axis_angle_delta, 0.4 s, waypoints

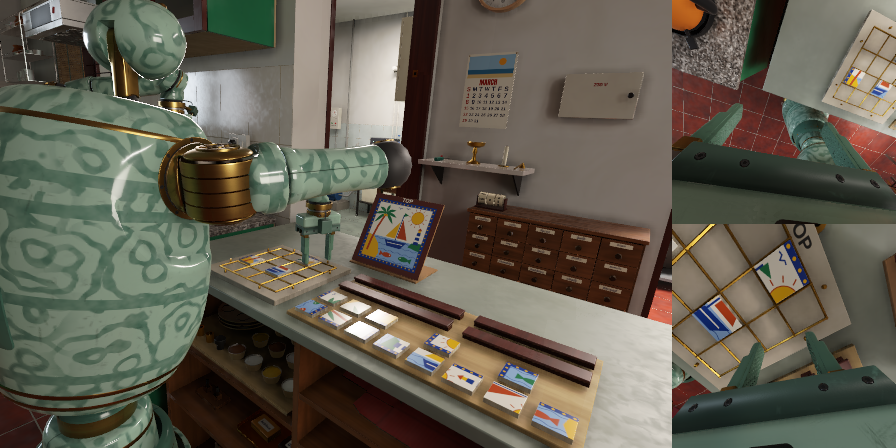R 518 -120 63, 1 0 -100, 90 -43 1, 59. L 400 304 294, 0 0 -100, 0 -100 0, 110. Base. Camera -278 -662 413, 82 50 -26, 53 -84 6

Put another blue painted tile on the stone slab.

right position: -7.3 -9.4 -0.1; rotation: 0.00 0.02 -1.00 26.7
left position: 0.0 0.0 0.0; rotation: 0.78 -0.63 -0.01 0.1
base: 0.0 0.0 0.0
